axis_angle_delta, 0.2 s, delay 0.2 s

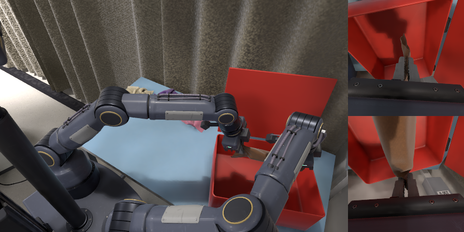R 562 -499 231, 33 -25 -91, 89 42 21, 6. L 478 -314 231, 30 -29 -91, 93 29 21, 6. Base. Camera -23 -434 868, 53 45 -72, 65 -76 0

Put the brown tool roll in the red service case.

right position: 1.4 -1.8 -2.7; rotation: -0.38 -0.23 0.90 1.4; gripper: 0.5
left position: 0.9 -2.0 -2.7; rotation: -0.38 -0.11 0.92 1.6; gripper: 0.4
base: 0.0 0.0 0.0
